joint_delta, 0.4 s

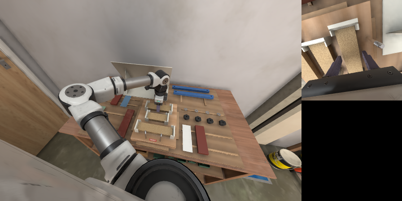R joints -71 102 95 113 81 81 42, 683 115 74, 0 0 -100, 99 13 0, 63. Torso joints 617. Base. Camera 247 26 589, 66 22 -72, 32 -95 0

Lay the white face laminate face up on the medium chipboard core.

R500526439547458533594500 B500500500
